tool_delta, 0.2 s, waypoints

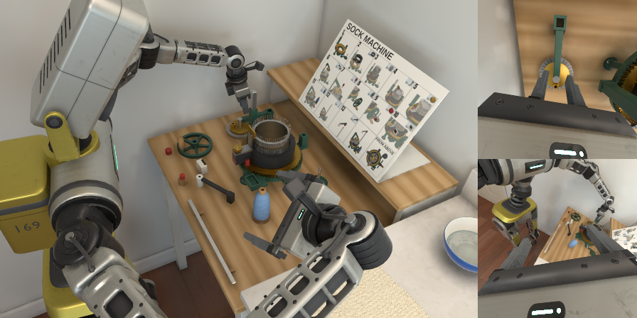R 49 592 497, -55 48 68, 48 -49 73, 110. L 16 955 1255, 18 98 8, 25 3 -97, 33. Base. Camera 1061, 0 69 72, 100 0 0

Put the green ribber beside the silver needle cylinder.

R500500500501499499500 L501498516501506484500 B500500500
